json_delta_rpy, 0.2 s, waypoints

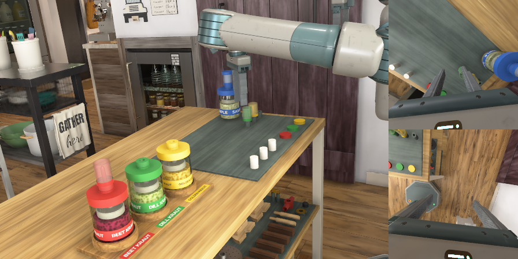R 348 -466 277, 0 0 -100, 0 -100 0, 128. L 601 -53 126, -1 1 -100, 71 -70 -1, 53. Base. Camera -35 1207 532, 53 -78 -34, -84 -53 -10

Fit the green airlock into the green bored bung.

{"right": {"position": {"x": 0.4, "y": 0.9, "z": 0.2}, "rotation": {"roll": 0.0, "pitch": -0.1, "yaw": 0.0}}, "left": {"position": {"x": 1.5, "y": -48.0, "z": -21.1}, "rotation": {"roll": -0.3, "pitch": -0.6, "yaw": -0.6}}}
